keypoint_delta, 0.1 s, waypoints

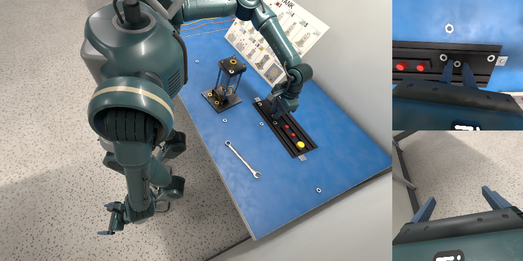R -344 1090 187, -82 57 1, 1 0 100, 110. L 379 649 524, 2 100 0, -24 0 97, 22. Base. Camera 1568, 7 84 55, 100 -9 0

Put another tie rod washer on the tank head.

R500500500500500499500500499 L500505499500499500501499500 B500500500
